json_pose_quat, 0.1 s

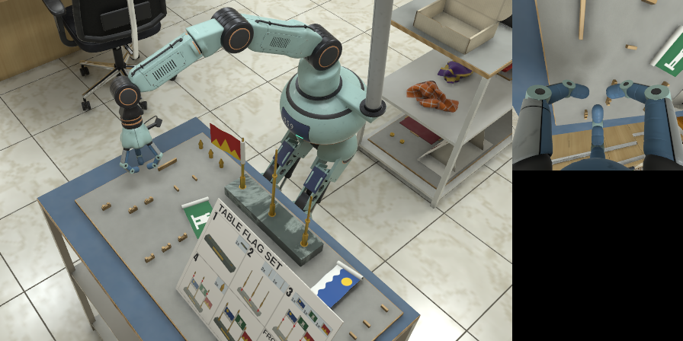R 649 -36 928, 8 25 -96, 33 91 26, 28, tips 0 -22 133, 19 11 133, -19 11 132. Base. Camera 1137 1021 2137, -45 -51 -73, -76 65 2
{"arm": {"position": [0.649, -0.036, 0.928], "rotation": [0.016, 0.172, 0.976, 0.131], "gripper": 0.028, "thumb": [0.000, -0.022, 0.133], "index": [0.019, 0.011, 0.133], "middle": [-0.019, 0.011, 0.132]}, "base": [0.000, 0.000, 0.000]}

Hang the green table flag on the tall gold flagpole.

{"arm": {"position": [0.652, -0.032, 0.922], "rotation": [0.013, 0.133, 0.982, 0.132], "gripper": 0.029, "index": [0.019, 0.011, 0.132], "middle": [-0.019, 0.011, 0.133]}}
